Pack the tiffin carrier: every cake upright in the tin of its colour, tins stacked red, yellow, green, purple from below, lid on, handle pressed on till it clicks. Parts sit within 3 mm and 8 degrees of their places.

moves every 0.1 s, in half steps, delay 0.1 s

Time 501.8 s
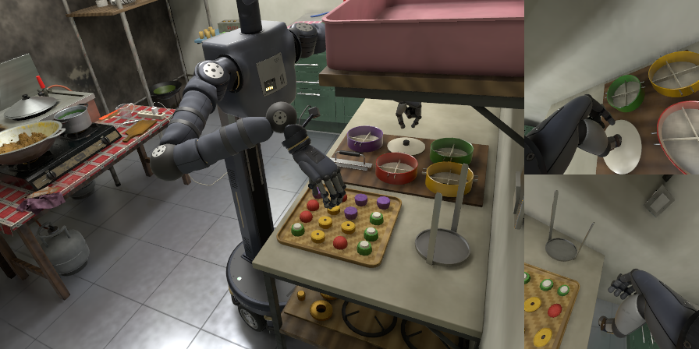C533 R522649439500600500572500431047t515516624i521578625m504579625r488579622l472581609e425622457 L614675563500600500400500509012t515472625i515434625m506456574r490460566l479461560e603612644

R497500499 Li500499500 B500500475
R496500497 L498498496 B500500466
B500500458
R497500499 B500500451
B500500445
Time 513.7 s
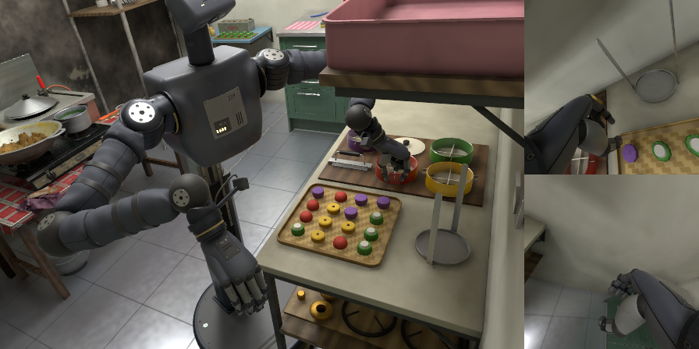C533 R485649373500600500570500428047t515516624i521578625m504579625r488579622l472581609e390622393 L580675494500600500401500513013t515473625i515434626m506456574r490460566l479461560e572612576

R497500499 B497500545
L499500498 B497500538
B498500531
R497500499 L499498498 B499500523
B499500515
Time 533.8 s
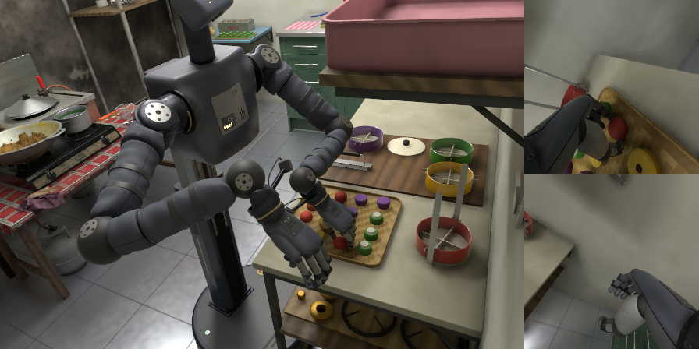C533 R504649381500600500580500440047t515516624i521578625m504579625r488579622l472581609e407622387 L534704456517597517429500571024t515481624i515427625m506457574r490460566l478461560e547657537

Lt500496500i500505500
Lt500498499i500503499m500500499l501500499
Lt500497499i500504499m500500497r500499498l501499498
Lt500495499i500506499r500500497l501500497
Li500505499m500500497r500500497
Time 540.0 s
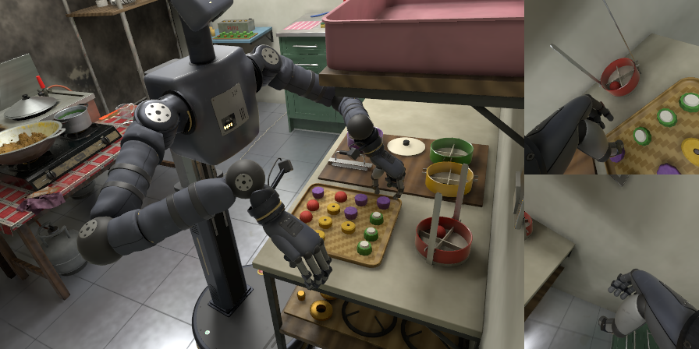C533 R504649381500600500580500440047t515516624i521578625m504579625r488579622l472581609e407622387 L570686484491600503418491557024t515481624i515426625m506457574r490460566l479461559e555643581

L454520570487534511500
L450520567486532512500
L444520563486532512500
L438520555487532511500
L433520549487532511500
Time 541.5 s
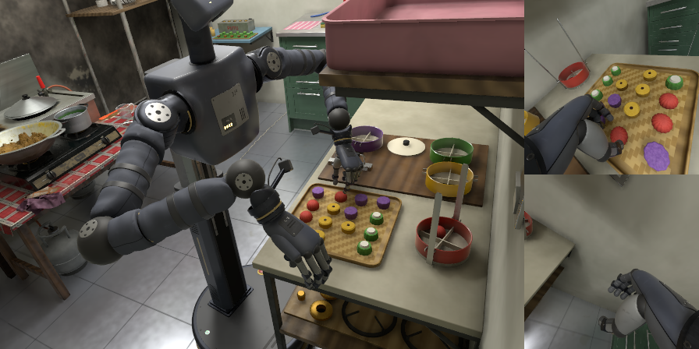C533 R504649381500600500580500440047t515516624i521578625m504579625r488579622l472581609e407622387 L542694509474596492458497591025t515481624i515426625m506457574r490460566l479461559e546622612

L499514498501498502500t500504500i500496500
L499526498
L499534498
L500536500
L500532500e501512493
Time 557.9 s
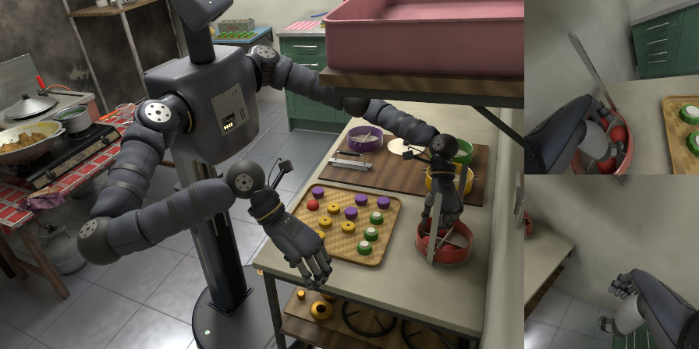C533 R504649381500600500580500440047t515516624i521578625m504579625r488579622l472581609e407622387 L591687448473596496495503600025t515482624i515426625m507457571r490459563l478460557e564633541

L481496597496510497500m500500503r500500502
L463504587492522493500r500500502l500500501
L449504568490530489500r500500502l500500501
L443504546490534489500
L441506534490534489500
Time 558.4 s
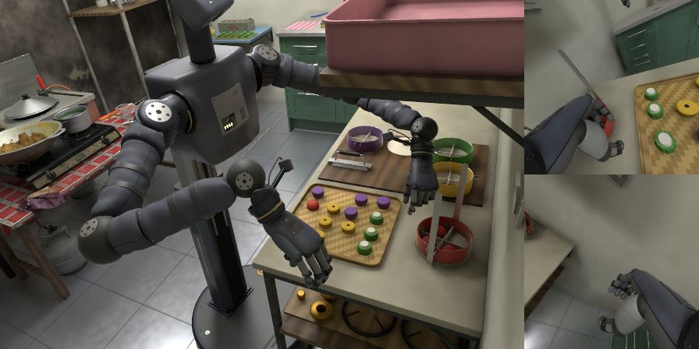C533 R504649381500600500580500440047t515516624i521578625m504579625r488579622l472581609e407622387 L579688469480598494519510598025t515481624i515426625m507457574r490460566l478461560e564636565

L443506528490534489500
L443506530489534487500e493500535
L444506532489534487500
L443506533490534489500
L442506531490534489500
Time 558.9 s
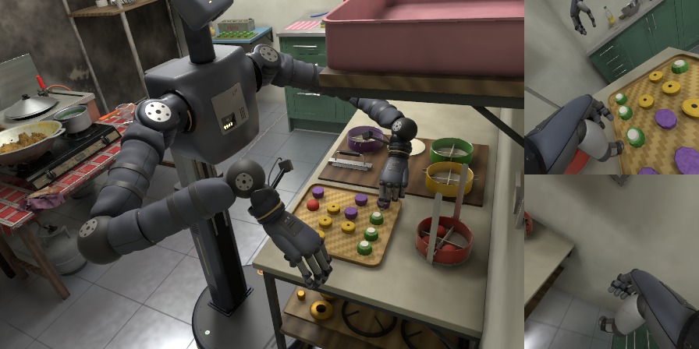C533 R504649381500600500580500440047t515516624i521578625m504579625r488579622l472581609e407622387 L564689477489599489550515586025t515481624i515426625m507457574r490460566l478461560e561636575

L442506531489534487500
L443506530489534487500
L443504530490534489500
L443506533490534489500
L442506531489534487500
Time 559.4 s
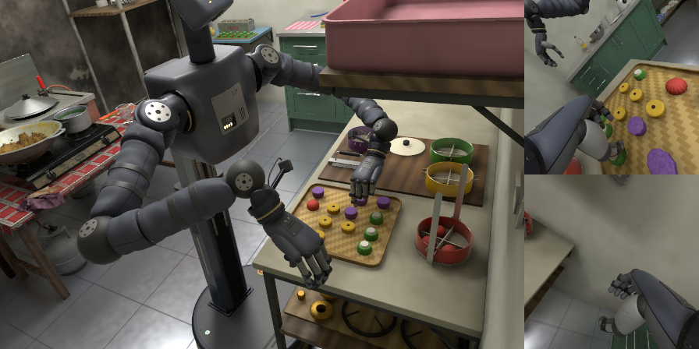C533 R504649381500600500580500440047t515516624i521578625m504579625r488579622l472581609e407622387 L548691485496598481576515564025t515481624i515426625m507457574r490460566l478461560e558637583

L443506530489534487500e495494522
L444506532489534487500
L444506532490534489500
L443506533490534489500
L444506532489532487500
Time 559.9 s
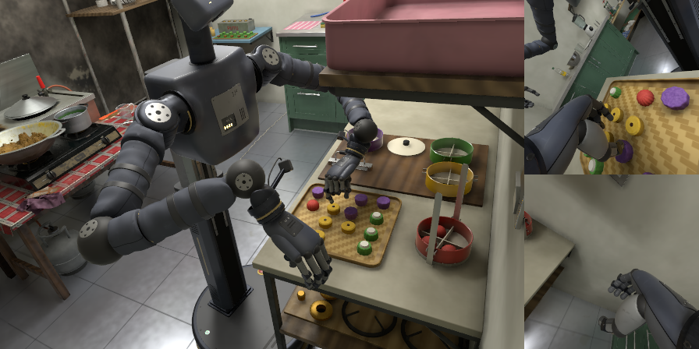C533 R504649381500600500580500440047t515516624i521578625m504579625r488579622l472581609e407622387 L535692492500596473592510538025t515481624i515426625m507457574r490460566l478461560e556636589

L444506532489532487500
L443506530489534487500
L446508531492532488500
L452512528493530490500
L465512520495522494500
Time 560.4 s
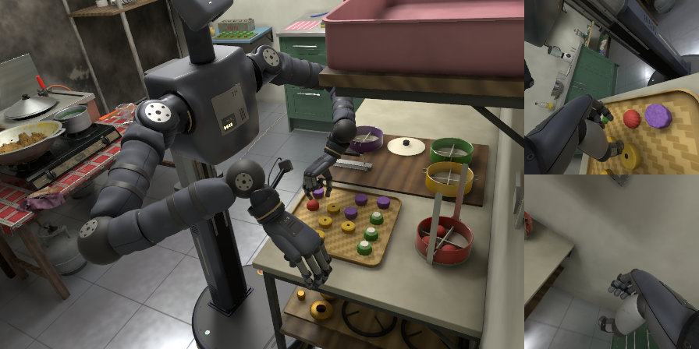C533 R504649381500600500580500440047t515516624i521578625m504579625r488579622l472581609e407622387 L520694500502593464600501509025t515481624i515426625m507457574r490460566l478461560e554636593

L484506508496510497500
hold
hold
L497520499t500503500i500496500
L495538498502498499500
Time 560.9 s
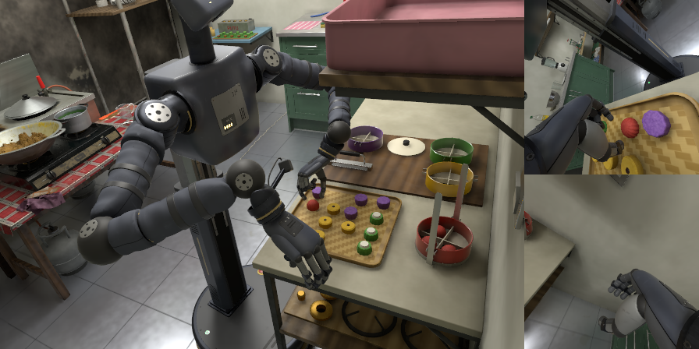C533 R504649381500600500580500440047t515516624i521578625m504579625r488579622l472581609e407622387 L518697501502593462600500504026t515482624i515425625m507457574r490460566l478461560e553637593

L496544500t500503500
L500538500
L500522500
L498508501
hold
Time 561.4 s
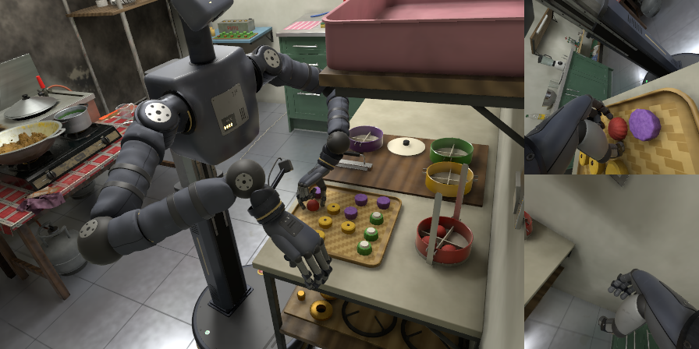C533 R504649381500600500580500440047t515516624i521578625m504579625r488579622l472581609e407622387 L518704501502593463600500505030t515485624i515422625m507457574r490460566l478461560e552640592

hold
Lt500495500i500504500
Lt500494500
Li500504500
Lt500496500i500504500
Lt500496500
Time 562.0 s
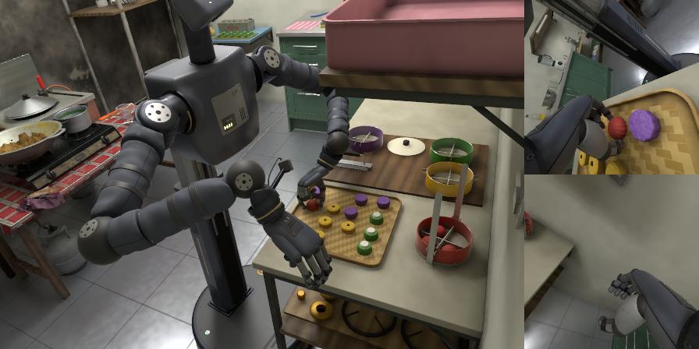C533 R504649381500600500580500440047t515516624i521578625m504579625r488579622l472581609e407622387 L517704501502593463600500505022t515479624i515427625m507457574r490460566l478461560e552640592

Lt500499500i500500501
Lt500497499i500503500m500500499r500500499l500500499
Lm500500497r500500497l500500498
Lt500495499i500505499l501500497
Lm500500497r500500497
L500496500m500500497r500499498l501499498
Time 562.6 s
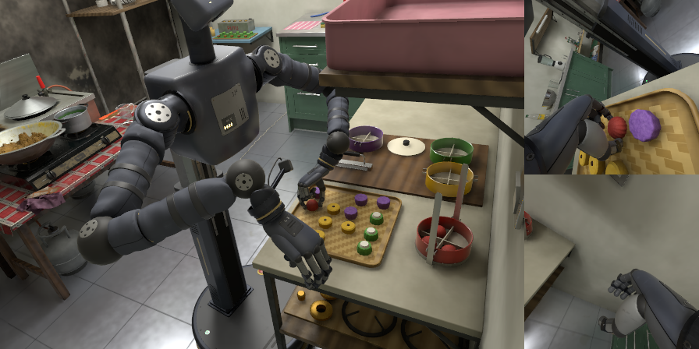C533 R504649381500600500580500440047t515516624i521578625m504579625r488579622l472581609e407622387 L517704501502593463600500505020t515477624i515427625m507457571r490460563l479461557e552640592

L500476500r500499498
L504454498l500500499
L517442489500492500500e516472501
L535440476500482500500
L557460463500472500500
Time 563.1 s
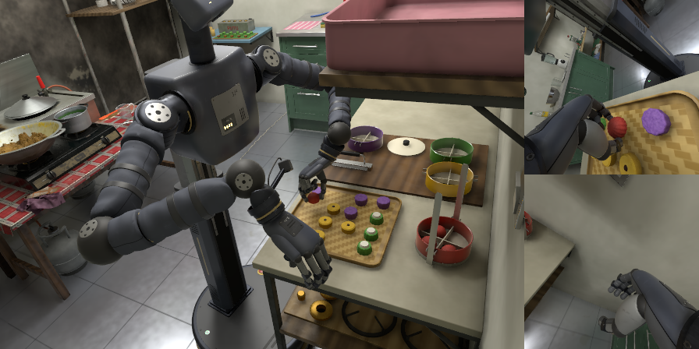C533 R504649381500600500580500440047t515516624i521578625m504579625r488579622l472581609e407622387 L521693499505593463599499512019t515477624i515428625m507457568r490459561l479460555e555635592

L573480453500466500500
L579490448500464500500
L579492448498462501500
L577492449498462501500
L578492450499462498500
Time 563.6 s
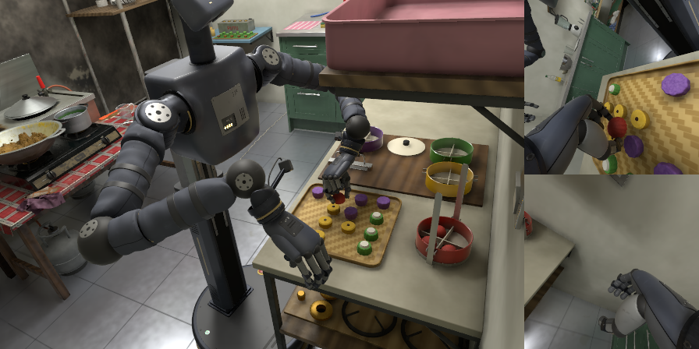C533 R504649381500600500580500440047t515516624i521578625m504579625r488579622l472581609e407622387 L545689484517593467588500547019t515477624i515428625m507457568r490459561l479460555e557636587

L580490449499462498500
L579490448499462498500
L579492448500462500500
L579492448500462500500e513500458
L579490448499462498500
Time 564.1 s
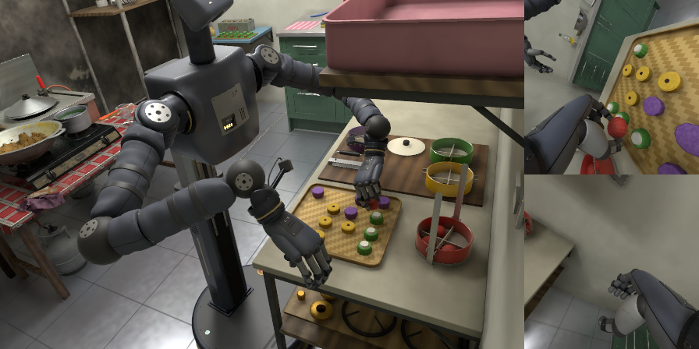C533 R504649381500600500580500440047t515516624i521578625m504579625r488579622l472581609e407622387 L565687472526593475569500572019t515476624i515428625m507457568r490459561l479460555e560638577

L579490448499462498500
L577492449499464498500
L579492448499464498500
L579492448499462498500
L579490448499462498500
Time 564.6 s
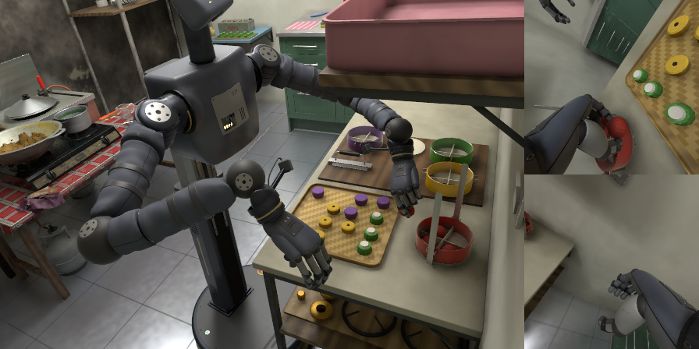C533 R504649381500600500580500440047t515516624i521578625m504579625r488579622l472581609e407622387 L587685458534593485540500592019t515476624i515428625m507457568r490459561l479460555e562639563

L579490448499462498500i501504500
L579492448500462500500
L579496448500462500500
L574502450499466498500
L550520466501476497500
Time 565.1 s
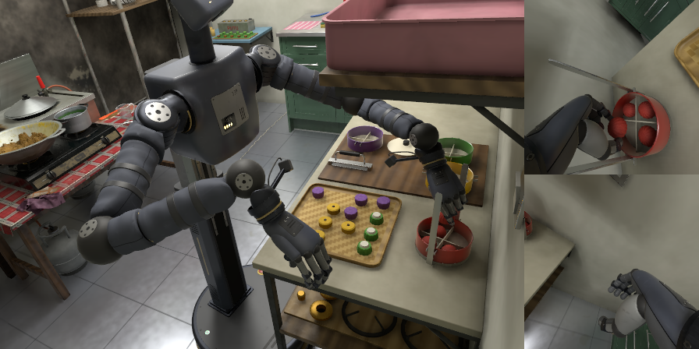C533 R504649381500600500580500440047t515516624i521578625m504579625r488579622l472581609e407622387 L609684444536593498504500600019t515476624i515429626m507457568r490459561l479460555e562637542

L526534485501488497500
L509526496
L501510502
hold
hold
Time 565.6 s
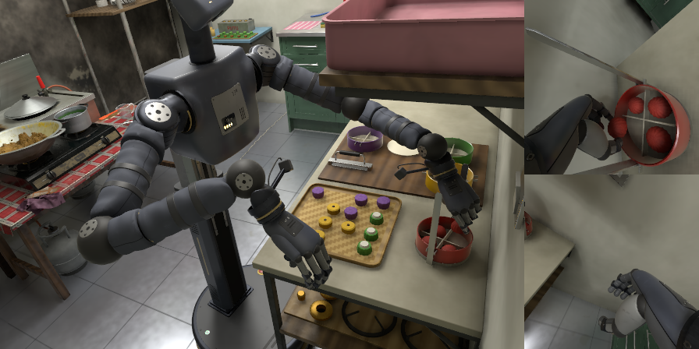C533 R504649381500600500580500440047t515516624i521578625m504579625r488579622l472581609e407622387 L611689443537593500501500600019t515476624i515429626m507457568r490459561l479460555e561638538

L503518501
L504536504500498500500
L503550505
L501550502
L500542500
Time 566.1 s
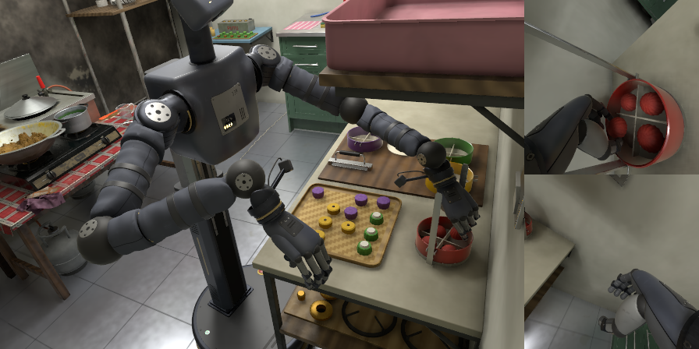C533 R504649381500600500580500440047t515516624i521578625m504579625r488579622l472581609e407622387 L612698444537593500500500600018t515476624i515429626m507457568r490459561l479460555e559641536

L500528500
L500514500
hold
hold
Lt500498500i500502500
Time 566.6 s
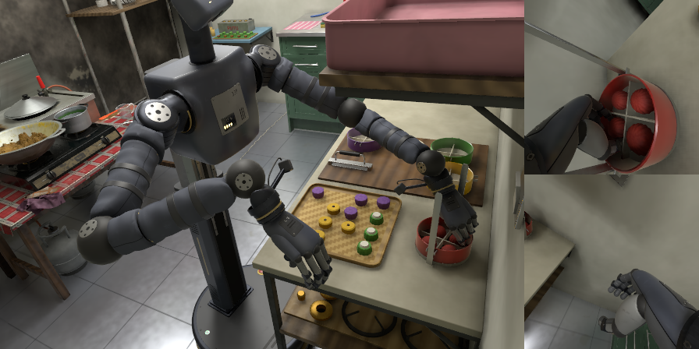C533 R504649381500600500580500440047t515516624i521578625m504579625r488579622l472581609e407622387 L612702443537593500500500600018t515476624i515429626m507457568r490459561l479460555e558642535

Lt500501500i500501500
Lt500502500i500498500
Lt500503500i500497500
hold
hold
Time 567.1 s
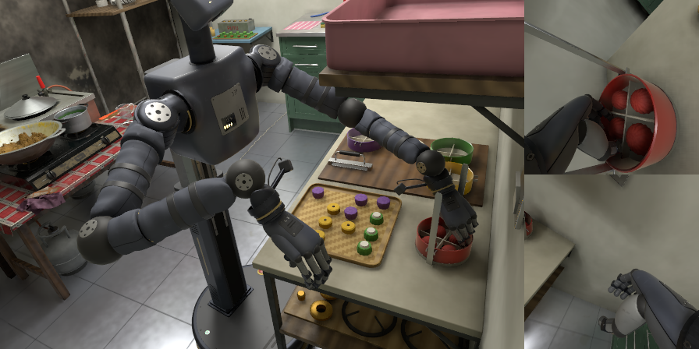C533 R504649381500600500580500440047t515516624i521578625m504579625r488579622l472581609e407622387 L612702443537593500500500600023t515480624i515427626m507457568r490459561l479460555e558642535

Li500498500
Li500498500
L500492500i500498500
L500476500i500498500e511486508
L500458500m500500501r500500501l500500501
L501446502m500500503r500500502l500500502
L500446500t500501500m500500504
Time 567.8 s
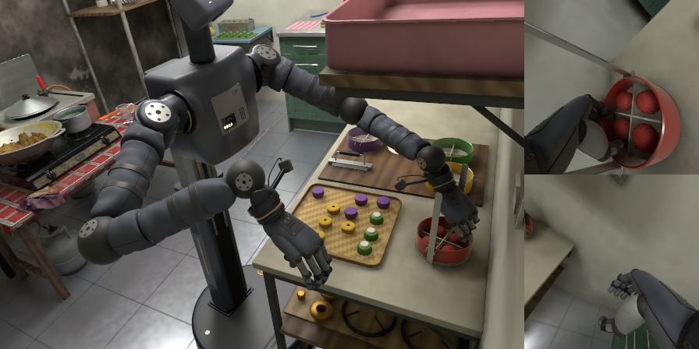C533 R504649381500600500580500440047t515516624i521578625m504579625r488579622l472581609e407622387 L612694443538593500500500600024t515480624i515425626m507457570r490459562l478460556e560639537

L500458500501500502500i500501500m500500504r500500502l500500502
L500474500r500500502
Lr500500502
Lm500500501l501500501
Lr500501501
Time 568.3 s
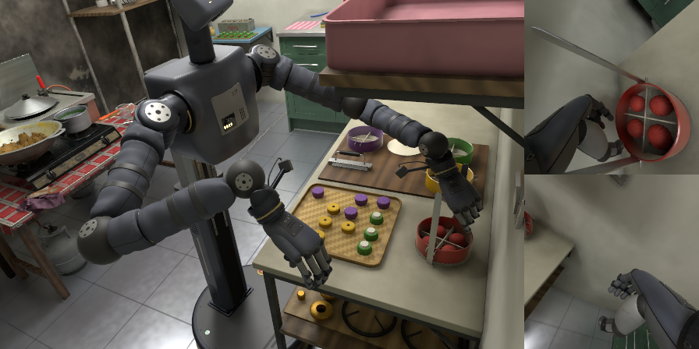C533 R504649381500600500580500440047t515516624i521578625m504579625r488579622l472581609e407622387 L612688443537593500500500600024t515481624i515426626m507457574r490459565l478460558e562637538

Lr500501501
L498486501t500502500i500498500l500501501
L498462501
L500432500
L500408500
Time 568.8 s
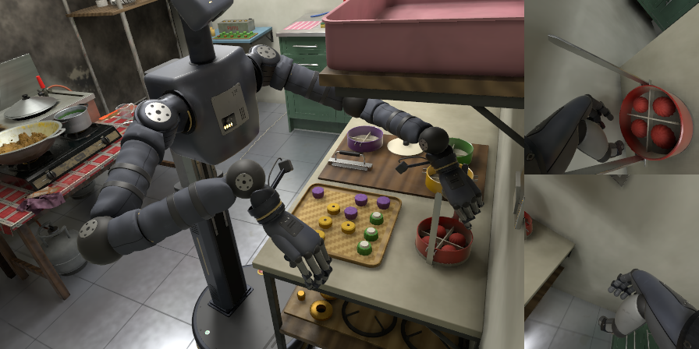C533 R504649381500600500580500440047t515516624i521578625m504579625r488579622l472581609e407622387 L612680444537593500500500600027t515482624i515424626m507457574r490460566l479461560e563634539

L500392500
L500386500
L499392498498498501500e517452498
L496402497497490504500e513454496
L496422496495482507500e510462493
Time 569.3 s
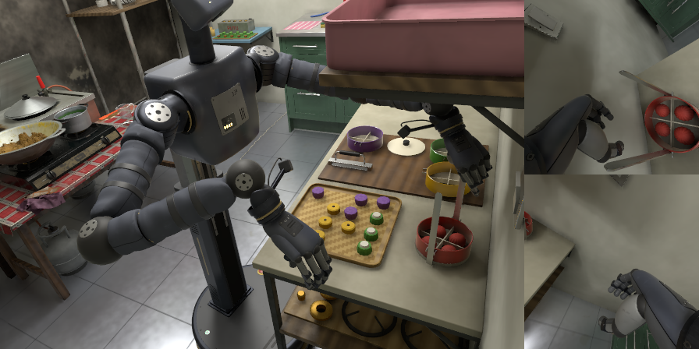C533 R504649381500600500580500440047t515516624i521578625m504579625r488579622l472581609e407622387 L612652443536593500497501600027t515482624i515424626m507457574r490460566l479461560e568622539

L494446492492472511500e503480492
L494470492490466512500
L493480490488466512500
L493486490488466512500
L493490490488466512500
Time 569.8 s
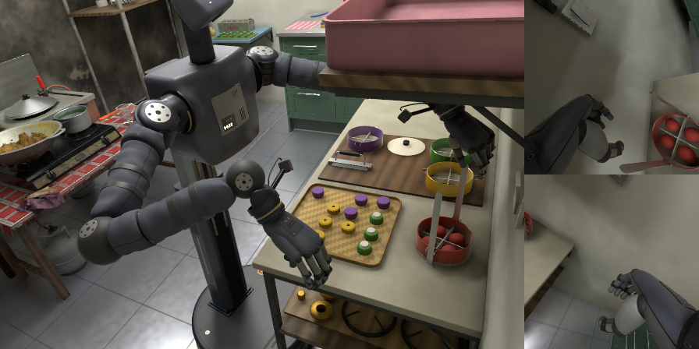C533 R504649381500600500580500440047t515516624i521578625m504579625r488579622l472581609e407622387 L610643441526597500468509594027t514482624i515424626m507457574r490460566l479461560e568620537

L494492492488466512500
L492494493489464514500
L491496491489464514500
L493498490490466512500
L494500492490466512500
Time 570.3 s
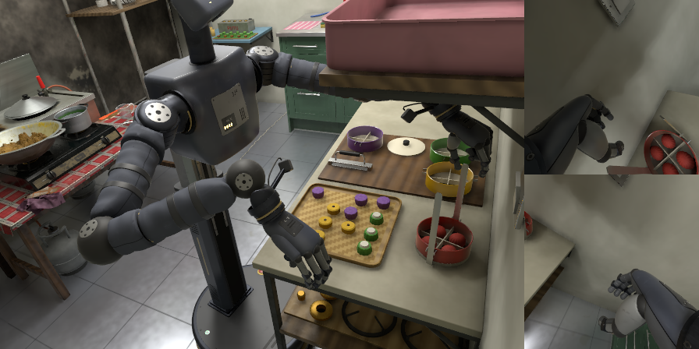C533 R504649381500600500580500440047t515516624i521578625m504579625r488579622l472581609e407622387 L607641438514599496435512575027t514482624i515424626m507457574r490460566l479461560e566621533

L492500493488466512500
L492500493488466512500
L492500493490464512500
L491502491490464512500
L494504492488466512500
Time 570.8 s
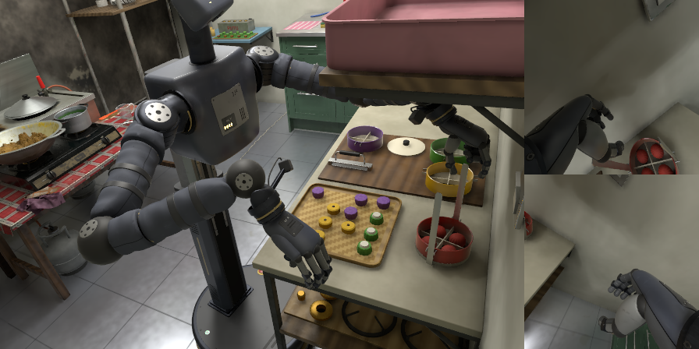C533 R504649381500600500580500440047t515516624i521578625m504579625r488579622l472581609e407622387 L605641436505599489415510552027t514482624i515424626m507457574r490460566l479461560e564623529

L494506492489466514500e494500483
L492506493491466513500
L492508493490466512500
L492514493488466512500
L492522493488464512500
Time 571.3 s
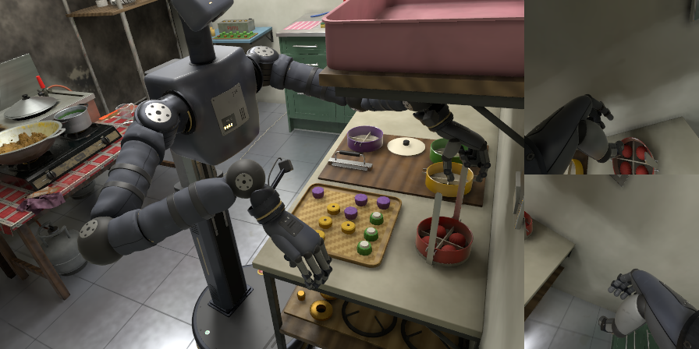C533 R504649381500600500580500440047t515516624i521578625m504579625r488579622l472581609e407622387 L603644433499598479402503521027t515482624i515424626m507457574r490460566l479461560e562625524

L490532494490466512500
L493552495492472511500
L496580496496484506500
L499600498498494501500
L500610500498498501500e484544512
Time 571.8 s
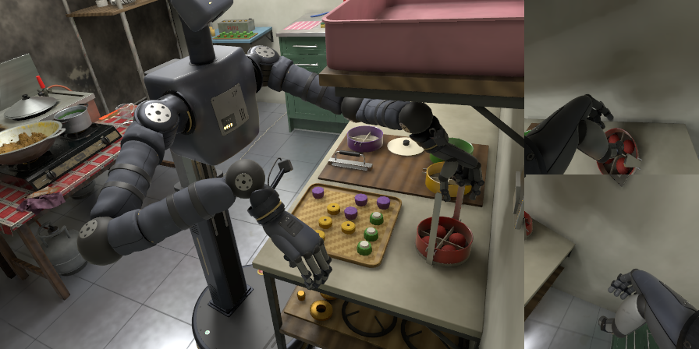C533 R504649381500600500580500440047t515516624i521578625m504579625r488579622l472581609e407622387 L601664432497596472400497501027t515482624i515424626m507457574r490460566l479461560e557634522

L500610500e483540511
L500606500e480538505
L498592501e481532503
L498568501
L500540500
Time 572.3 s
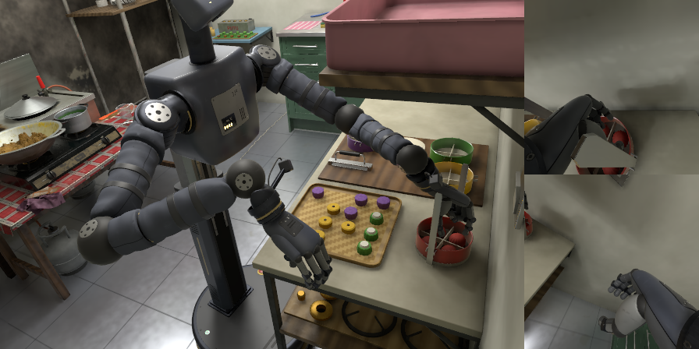C533 R504649381500600500580500440047t515516624i521578625m504579625r488579622l472581609e407622387 L601688432496596472400496501027t515482624i515424626m507457574r490460566l479461560e553642523

L500516500
hold
hold
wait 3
L501498502
hold
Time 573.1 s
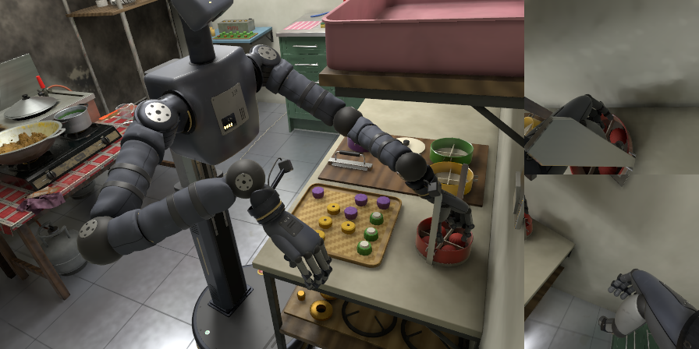C533 R504649381500600500580500440047t515516624i521578625m504579625r488579622l472581609e407622387 L601689432496596472400496500027t515482624i515424626m507457574r490460566l479461560e552643523

hold
hold
L500518504502500499500
L501534506
L500544504
L498542501
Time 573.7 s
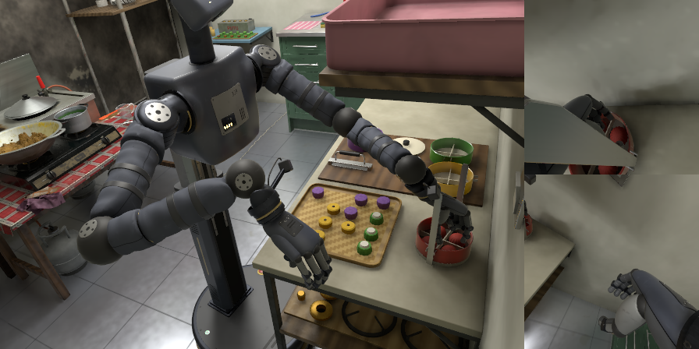C533 R504649381500600500580500440047t515516624i521578625m504579625r488579622l472581609e407622387 L601694433497596473400497500027t515482624i515424626m507457574r490460566l479461560e551645523

L498534501
L500524500
L500520500
L500518500
hold
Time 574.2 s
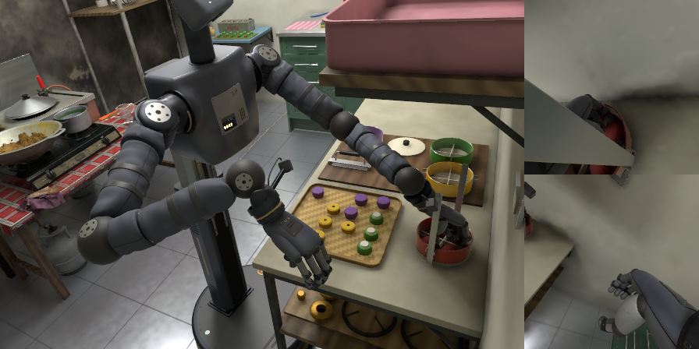C533 R504649381500600500580500440047t515516624i521578625m504579625r488579622l472581609e407622387 L601701433497596473400497500027t515482624i515424626m507457574r490460566l479461560e549647522

L501504502
hold
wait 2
L497504499t500496501i500504500
Lt500495500i500505500
L499504498t500495500i500505500
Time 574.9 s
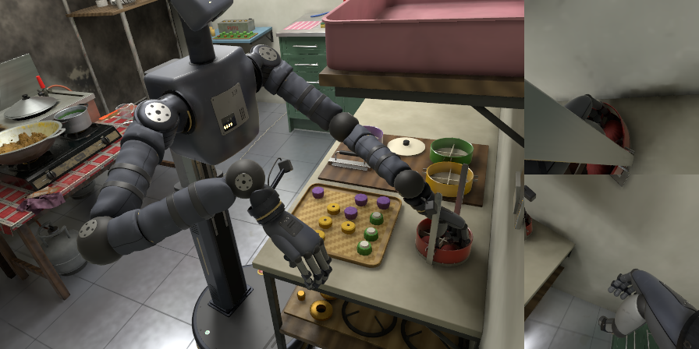C533 R504649381500600500580500440047t515516624i521578625m504579625r488579622l472581609e407622387 L601702432497596473400497500023t515480625i515426626m507457574r490460566l479461560e548647521

Lt500499500i500501500
L499502498t500495499i500505499m500500499r500500499l500500499
Lm500500497r500500497l501500498
Ll501500497
L500500500m500500497r500500497
Lm500500497r500499498l500499498
Lr500499498
